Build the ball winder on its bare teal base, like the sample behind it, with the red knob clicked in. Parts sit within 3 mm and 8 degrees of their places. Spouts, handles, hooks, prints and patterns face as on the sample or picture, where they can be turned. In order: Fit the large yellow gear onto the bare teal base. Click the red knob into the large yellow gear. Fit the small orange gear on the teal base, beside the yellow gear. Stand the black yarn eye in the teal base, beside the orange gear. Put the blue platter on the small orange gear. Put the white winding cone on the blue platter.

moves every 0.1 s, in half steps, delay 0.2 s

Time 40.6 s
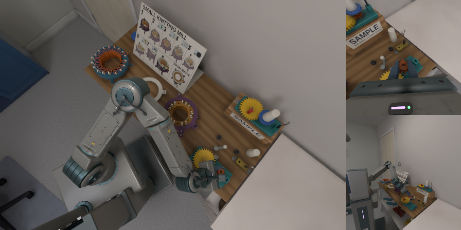C574 R551702241570571511516499401022e465626302

R498508500
R498508500
R500508500
R500506500
hold
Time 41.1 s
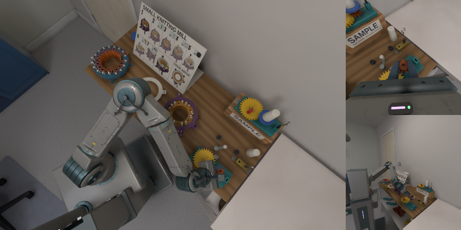C574 R551704241569571511516499401022e466627302

hold
R500508500
R500520500
R500536500
R500546500
R500552500e523538506
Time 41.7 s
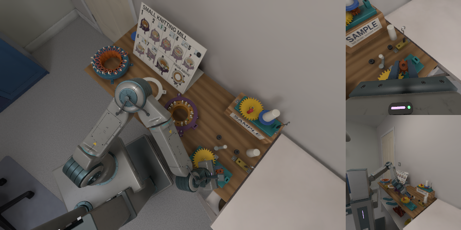C574 R551707241569571511516499401022e467628302

R500552500e523540506
R500546500e519536503
R500536500e514528501
R500526500e510520500
R500518500e508514501
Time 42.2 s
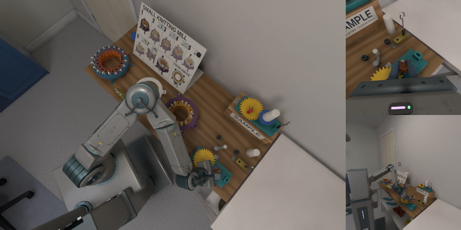C574 R551720241569571511516499401022e473637303

R500514500e506512501
R500512500
hold
hold
R500502500
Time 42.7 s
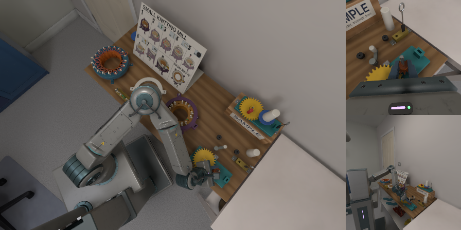C574 R551725241569571511516499401022e474641304

hold
R500502500500500502515
hold
hold
hold
hold
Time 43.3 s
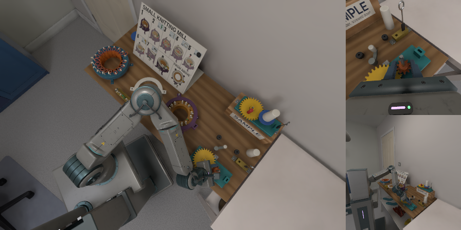C574 R551725241569572511516500401037e475641304

hold
R505490503
R512480508500496500500
R525468516500486500500
R538460520500474500500
R546454516500466500500
R547452512500462500500
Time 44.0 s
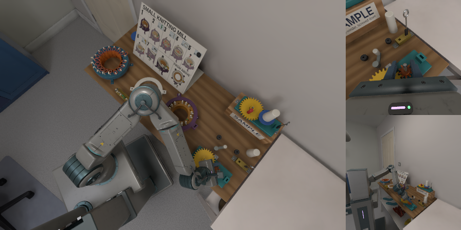C574 R553722243568572514520500402037e474639303

R549452503500460500500
R550452495500460500487
R550456485500460500500
R551460481500460500500e546514427
R555472478500460500500e551528422
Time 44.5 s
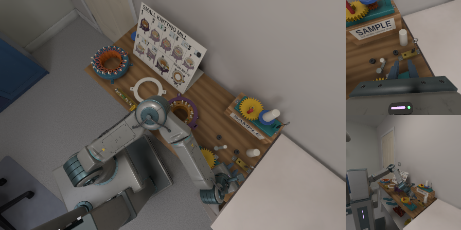C574 R567708245558572537555499416024e482635290

R557488479500460500500
R550512487500462500500
R542534498500464500500
R532546506500472500500
R522544508502484500500
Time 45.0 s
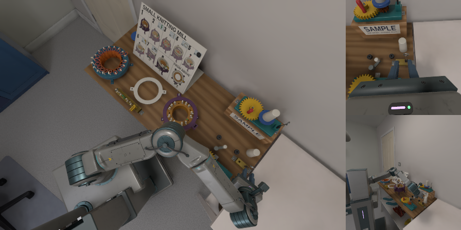C574 R581706240540573555581500441024e494643270

R511528506502492498500
R505512503500498498500
hold
hold
R500500500
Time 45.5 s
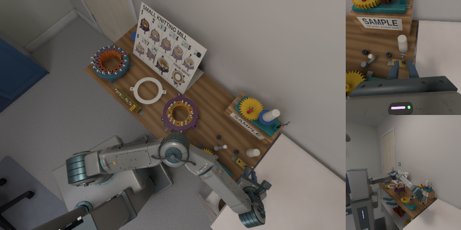C574 R585714241534573559587500451024e499652262

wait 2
R503508508
R507516515
R510528523
R510532523
R509528517
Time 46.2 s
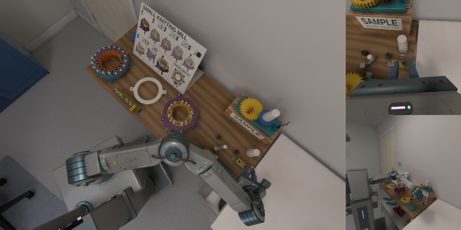C574 R586715243534573559587500450024e499653262

R506518509
R502508502
hold
R500500500
R500500500500500500476
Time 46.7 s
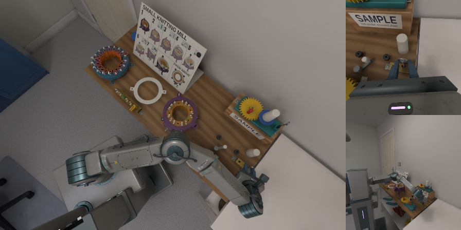C574 R588721247534573559587500450024e500656264

hold
hold
hold
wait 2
R498490500
R498480500
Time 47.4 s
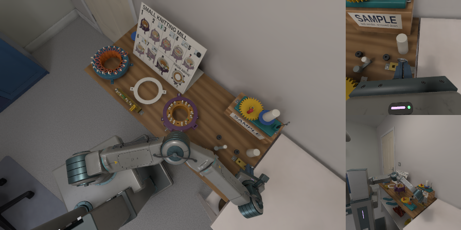C574 R588721247534573559587500450002e500656264

R500470500
R500466498500502500500
R493468495500512500500
R484476491500522502500
R480484489500532500500
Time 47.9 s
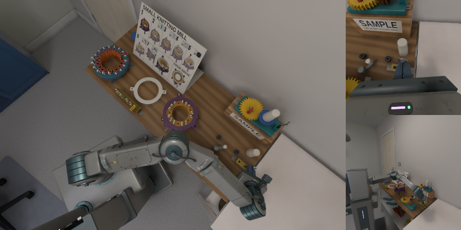C574 R588715246535573559586499449002e499653264

R481488487500538500500
R481490487500538500500
R481492487500538500500e474480549
R481492485500538500500
R481492487498540500500
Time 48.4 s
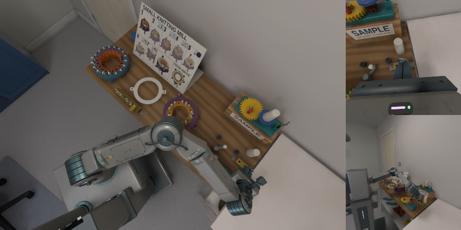C574 R583711243551573546567500426002e493644274

R481492485498540500500
R481494487500540500500
R481494487500538500500
R481492485500538500500
R479492485500538500500
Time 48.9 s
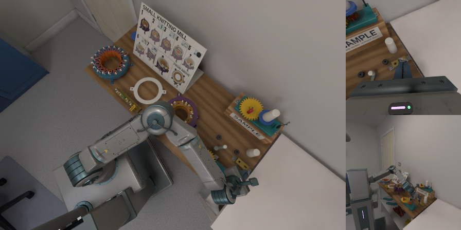C574 R578709240564572525536500407002e485640287

R479494485500540502500e471498542
R479496485498540502500
R479496485498538500500
R479496485500538500500
R479496484500540500500
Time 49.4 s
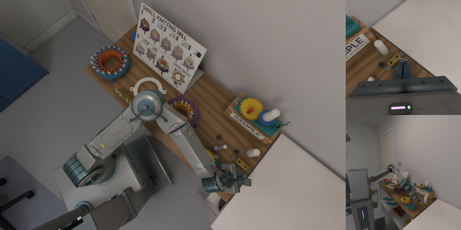C574 R573708236568573501502500400002e478638297

R479498485500540500500
R479498485498538500500
R479500485498538500500
R479504485500536500500e484512523
R479510485500528500500
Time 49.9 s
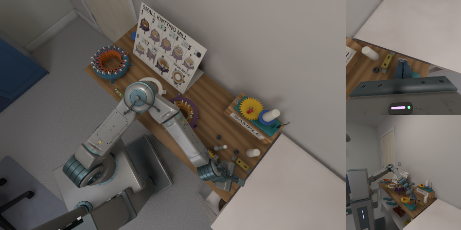C574 R567707232565573477467500406002e471637305

R481514485500518500500
R488512492500510500500
R496508499
hold
R500502500
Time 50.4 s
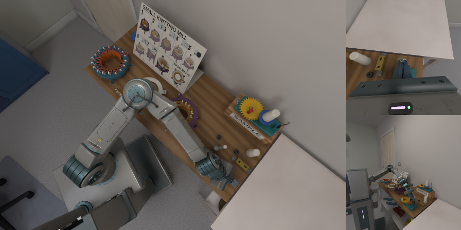C574 R563709229560572466450500413002e469640309

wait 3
R500502500
R500504500
R500508498
R500510498
R500510500
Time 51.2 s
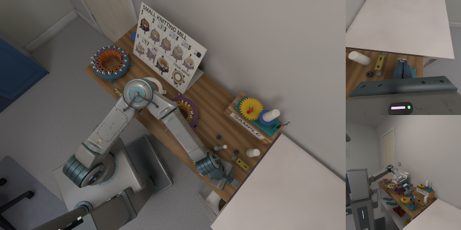C574 R563710229560572465450500413002e469640309

R498510500
R498510500
R500512500
R500512500
R500512500
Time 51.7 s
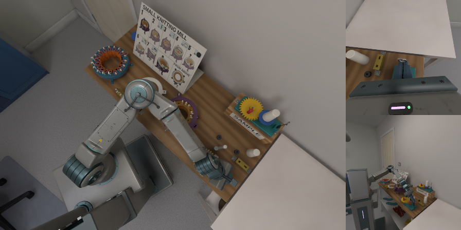C574 R563713229560572465450500413002e470641309

R500512500
R500514500
R500514498
R500512498
R500512500
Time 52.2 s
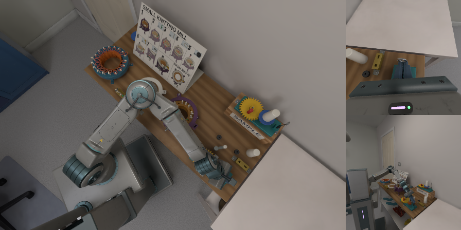C574 R563715229560572465450500413002e470643309

R500514500
R502516500
hold
R502518500
hold
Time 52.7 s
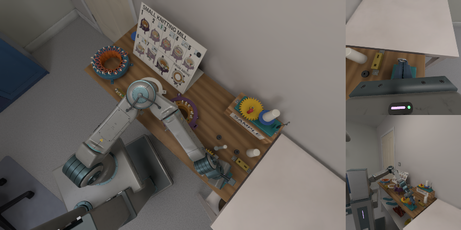C574 R563716229560572465450500413002e470644309

hold
R502508500
R502500500
hold
R500498498
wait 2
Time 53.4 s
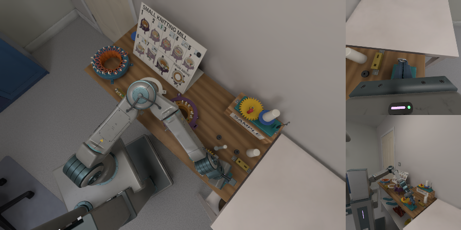C574 R563716229559573465450500413002e470643309

R500498498500500500536
hold
hold
hold
hold
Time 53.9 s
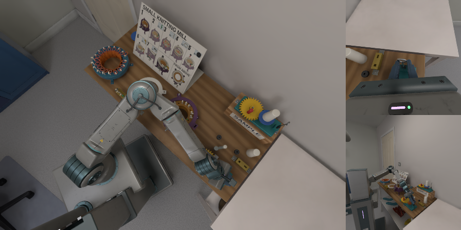C574 R563716229560573466450500413020e471643309

hold
R500488502
R500472502e492488501
R500446500
R500424500
R498404502
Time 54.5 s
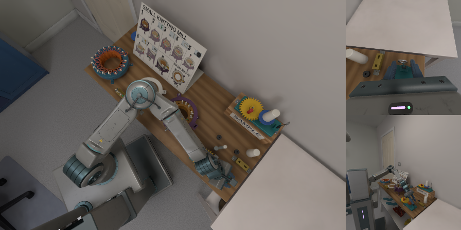C574 R563713229560573466450500413038e470642309

R494394509500498500500e466458502
R482398526500496500500
R470410546500494500500
R453440567500490500500
R442470582500486500500
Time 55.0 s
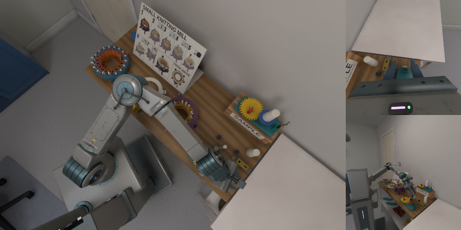C574 R561690231560573467451500413038e461630309

R437494591498484500500e406486541
R437508593498484500500e406494541
R436514595500484500500e405496535
R435512593500484500500e403496528
R435512593500482500500e402500522
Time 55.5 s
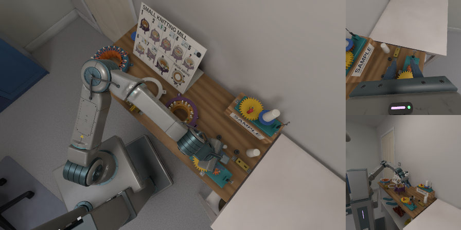C574 R547682253564572474462499407038e438624318

R437514593500482500500e404504517
R435514591500482500500e405508515
R435512591500484500500e404512511
R435512593500484500500e406514507
R437514593500482502500e409518504
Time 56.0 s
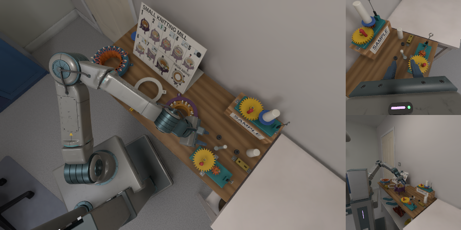C574 R531685275567572483476500403038e413624324

R435514593500482502500e411520500
R435512593500482500500e412524496
R435512593500482500500e415526493
R437512593500482500540e421528490
R437512593500482500540e424528485
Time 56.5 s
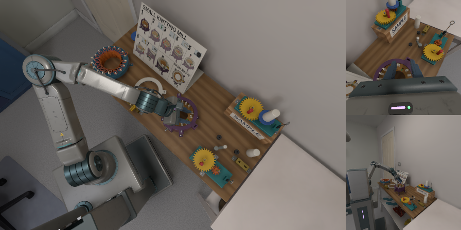C574 R514688299569572494491500400038e388630325

R435512593500482500526e428530485
R435512593500484502500
R436514595500484502500
R435514593500482500500
R435512593502482500500e448530481
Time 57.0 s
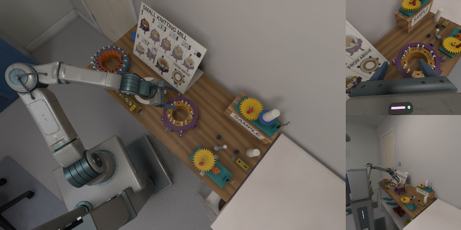C574 R496691326569572506509500400085e368638322

R435512593502482500500e454532484
R435512593500482500500e461528485
R435512593500482500500e467526486
R435512593500482500500e472528489
R435512593500482500500e476526490
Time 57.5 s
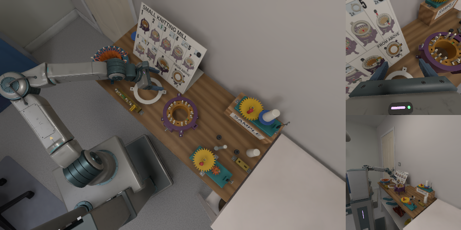C574 R481695349568572516523500403085e355646317

R435512593500482500500e482520493
R435514593500482502500e485524497
R435512593500482502500
R435514593500482500500
R435512593502482500500
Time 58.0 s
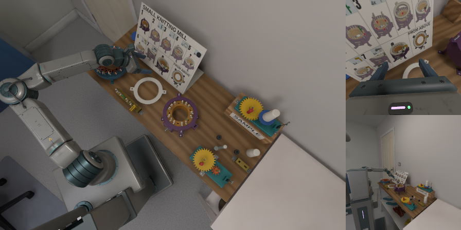C574 R462698375564572527539499408085e349653315

R435512593502482500500
R435510593500482500500
R435512593500482500500
R435514593500482500500
R435512593502482502500e518526521
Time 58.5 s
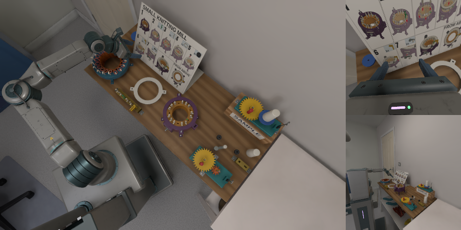C574 R445701400559572537553499415085e348658316

R438514595502482502500
R446522595500482500500
R458532595500484500500
R484548592500486500500
R511562583502488500500
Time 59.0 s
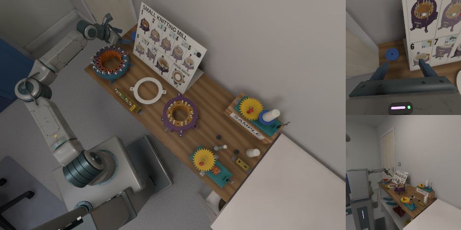C574 R428706425553572545566499425085e353665322

R536572567502490502500
R548570550
R545554533
R534538520500498500500
R518520509
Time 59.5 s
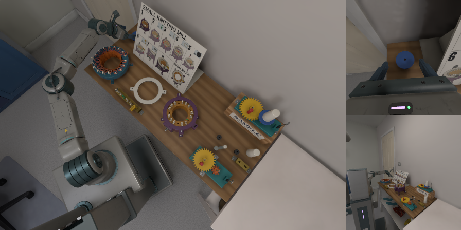C574 R431721444548572550572499431085e371676333

R509508504
hold
hold
hold
hold
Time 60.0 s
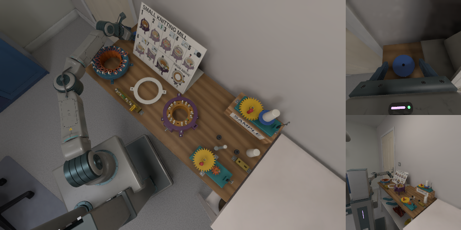C574 R436727447548572550573499432085e378679335

hold
R503506504
R503514506
R505522507502500500500
R505524505
R503522504
R501516504
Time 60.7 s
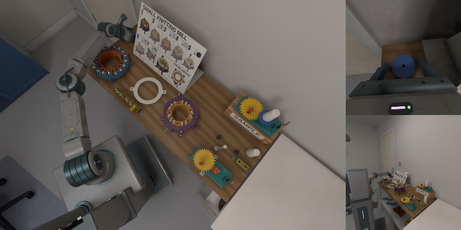C574 R437730448548572551573500432085e379681336

hold
hold
hold
R500500500500500500468
hold
hold
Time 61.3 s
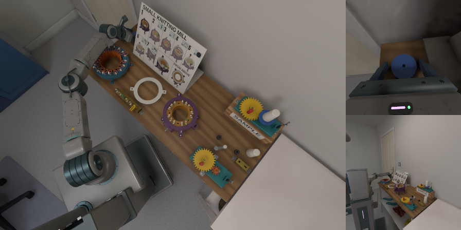C574 R437733449548572551573500432085e381683336

hold
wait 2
R499488496
R495472493
R485448484
R475428476500502500500
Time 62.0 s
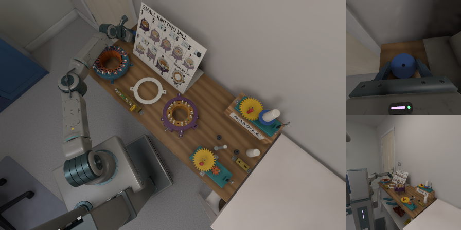C574 R437732448548572551573500432069e380683336

R470410469500504500500
R471402461500506500500
R482404446498506500500
R496412434498508500500
R518432418500510500500
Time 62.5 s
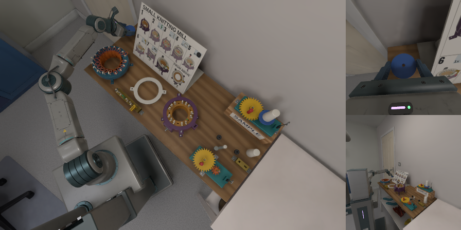C574 R431711441549572550571500430069e369671331

R536454408500510498500e448462461
R552474403500510498500e459470467
R560488402498510500500
R563494401498510500500
R561496402500510500500
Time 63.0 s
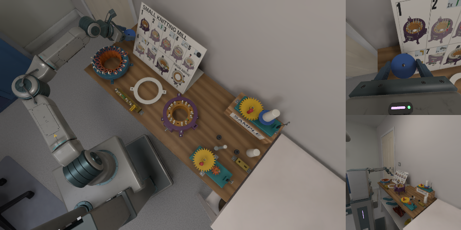C574 R438697418553572546566500424069e355658322

R562496403500510498500
R562496403500510498500e495470485
R564496403500512500500e500470488
R564496403498510500500e506462489
R562494403498510500500e513460492
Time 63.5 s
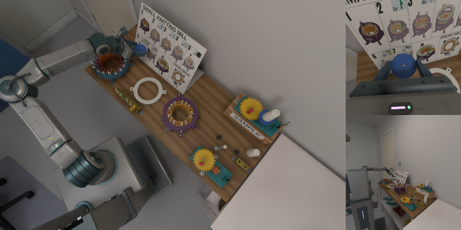C574 R454696392556572541559500419069e351648315

R562494403500510500500e517460493
R562494403500510500500e519462494
R561496402500510498500
R561496402500510498500
R562496403500510500500e535464504
